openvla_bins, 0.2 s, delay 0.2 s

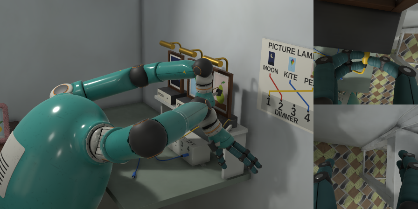R 262 196 1290, 57 78 26, 52 -9 -85, 126, tips 0 -75 146, 12 74 147, -12 74 147. L 190 82 1536, 11 91 40, 54 29 -79, 5, tips 0 12 130, 12 -10 131, -12 -10 131. Base. Camera 822, 0 -94 -34

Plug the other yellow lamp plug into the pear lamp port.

128 128 128 128 128 128 255 128 128 128 128 128 128 128 128 128 130 128 128 128 128 128 0 128 128 128 128 128 128 128 128 128 128 128 128
